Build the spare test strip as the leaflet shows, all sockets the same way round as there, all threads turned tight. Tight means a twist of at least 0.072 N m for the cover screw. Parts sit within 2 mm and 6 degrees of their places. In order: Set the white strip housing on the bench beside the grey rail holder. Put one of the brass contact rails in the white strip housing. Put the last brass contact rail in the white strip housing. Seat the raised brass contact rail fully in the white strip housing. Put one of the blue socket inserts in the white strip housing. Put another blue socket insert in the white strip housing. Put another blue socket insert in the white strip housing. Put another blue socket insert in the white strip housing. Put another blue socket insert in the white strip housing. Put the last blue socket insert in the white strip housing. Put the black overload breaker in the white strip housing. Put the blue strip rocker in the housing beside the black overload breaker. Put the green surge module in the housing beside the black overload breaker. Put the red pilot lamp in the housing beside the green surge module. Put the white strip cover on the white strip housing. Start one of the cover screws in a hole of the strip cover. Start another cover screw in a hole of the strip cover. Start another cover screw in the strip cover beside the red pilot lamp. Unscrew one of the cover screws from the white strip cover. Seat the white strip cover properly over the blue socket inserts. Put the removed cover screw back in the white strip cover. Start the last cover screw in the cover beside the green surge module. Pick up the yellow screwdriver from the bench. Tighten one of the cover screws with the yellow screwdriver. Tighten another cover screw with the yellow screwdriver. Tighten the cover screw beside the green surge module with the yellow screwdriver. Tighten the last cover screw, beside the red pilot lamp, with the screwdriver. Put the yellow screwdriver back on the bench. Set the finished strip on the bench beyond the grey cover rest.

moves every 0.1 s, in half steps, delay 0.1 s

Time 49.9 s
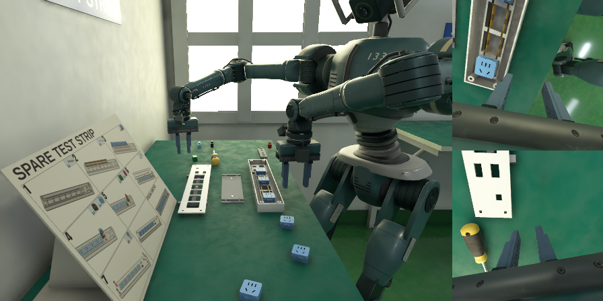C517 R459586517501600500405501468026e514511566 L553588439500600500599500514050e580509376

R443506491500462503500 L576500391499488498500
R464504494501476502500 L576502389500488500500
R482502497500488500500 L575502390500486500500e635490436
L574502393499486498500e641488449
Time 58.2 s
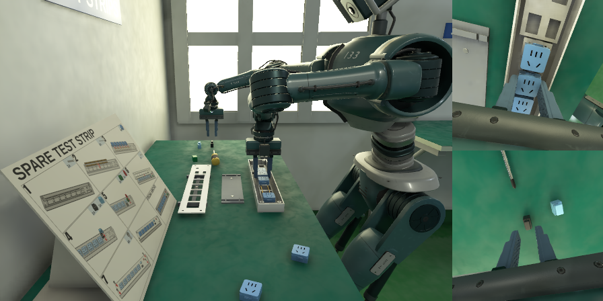C517 R485587588501600499400501497026e557513590 L532596480500600500600500501033e526516409

L498502501500500500510
hold
hold
hold
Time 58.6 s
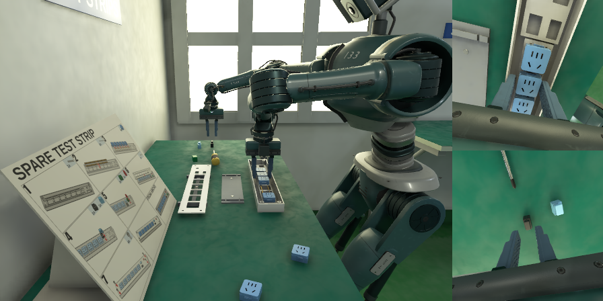C517 R485587588501600499400501497026e557513590 L532596481500600500600500501043e526516410

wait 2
L500486500
L502472496
L504460473500504500500
L506458445500508500507e503462445
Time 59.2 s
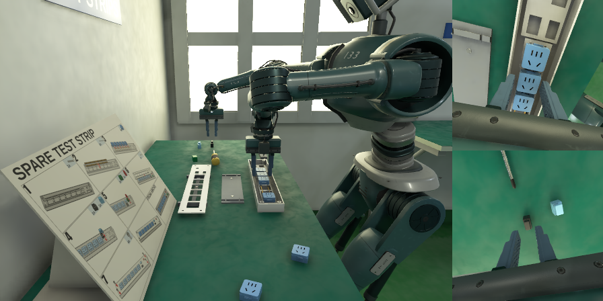C517 R485587588501600499400501497026e557513590 L532593480500600500600500501043e526515409

L506474411500510500500
L509492387500512500500
L512500375500514500500
L512500375499514498500
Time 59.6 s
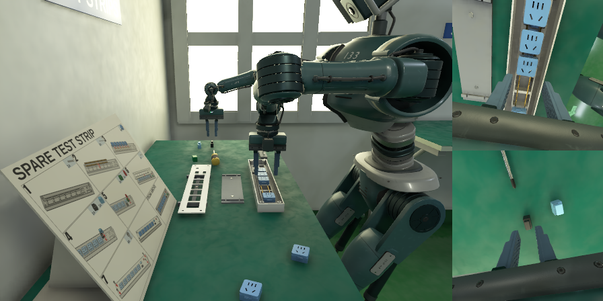C517 R485587588501600499400501497026e557513590 L533588463500600500600500494050e529508391

L512500375499514498500e562486382
L512500375499514498500e575482387
L510502376500514500500
L510502376500514500500
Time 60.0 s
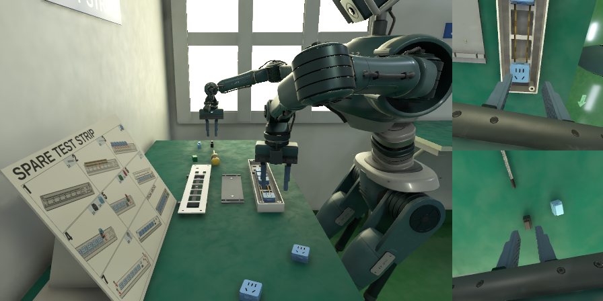C517 R485587588501600499400501497026e557513590 L536588435500600500599500483050e542505365

L511500373497514500500
L512500375497514500500
L512500378500514500500
L511500380500512500500
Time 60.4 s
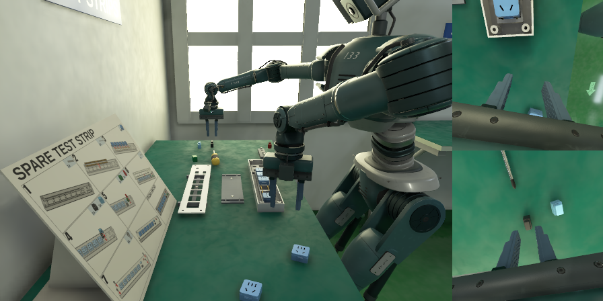C517 R485587588501600499400501497026e557513590 L539588408500600500596500473050e568506344

L509500393499512498500
L508502410499510498500
L504506439498506501500
L503508466498504501500
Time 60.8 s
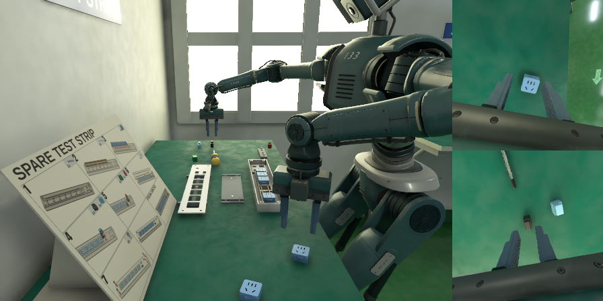C517 R485587588501600499400501497026e557513590 L541588385500600501593500464050e593510336

L500506487
L499502496
hold
hold
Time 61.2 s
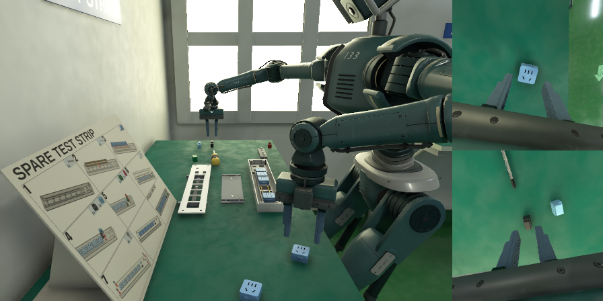C517 R485587588501600499400501497026e557513590 L541589380500600500593500462050e597511336

L500512500
L500524500
L500536500
L499540498
